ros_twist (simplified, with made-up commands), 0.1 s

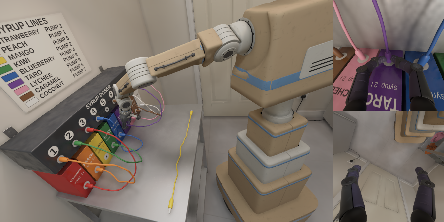R 270 -348 284, 0 0 -100, 0 100 0, 126, tips 0 -74 146, 0 74 147. L 308 744 53, 37 23 -90, -82 54 -20, 7, tips 0 12 145, 0 -12 145. Base. Camera -477 569 609, 82 -8 -57, -25 -94 -22

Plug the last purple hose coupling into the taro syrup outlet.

right_twist: {linear: {x: 0.003, y: 0.007, z: 0.001}, angular: {x: 0.00, y: 0.00, z: 0.00}}
right_gripper: {position: 0.126}
right_thumb: {thumb_x: 0.000, thumb_y: 0.000, thumb_z: 0.000}
right_index: {index_x: 0.000, index_y: 0.000, index_z: 0.000}
left_twist: {linear: {x: -0.018, y: -0.026, z: 0.000}, angular: {x: 0.00, y: 0.00, z: 0.00}}
left_gripper: {position: 0.000}
left_thumb: {thumb_x: 0.000, thumb_y: 0.000, thumb_z: 0.000}
left_index: {index_x: 0.000, index_y: 0.000, index_z: 0.000}
cmd_vel: {linear: {x: 0.000, y: 0.000}, angular: {z: 0.00}}
